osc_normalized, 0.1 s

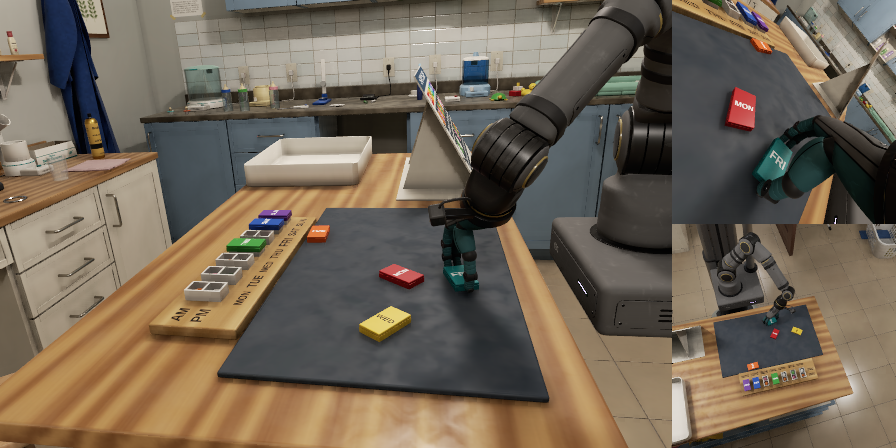R 363 183 22, 0 0 -100, 25 -97 0, 58, tips 13 5 104, 20 75 105, 5 76 105. Base. Camera 417 822 332, 17 -92 -34, -99 -16 -6

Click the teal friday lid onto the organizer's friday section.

[0.000, 0.000, 0.000, 0.000, 0.000, 0.000, 0.02, 0.003, 0.074, -0.006, -0.003, -0.025, 0.000, 0.000, -0.021, -0.006, 0.000, 0.000, 0.000]
